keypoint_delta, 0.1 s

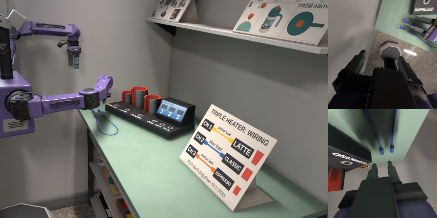R -367 604 1852, -26 77 59, -92 0 -40, 31. L -547 395 1913, 0 100 0, 58 0 -82, 94. Base. Camera 688, 2 32 95, 100 -6 0

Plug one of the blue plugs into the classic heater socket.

R493537513498500500498500499 L500500500
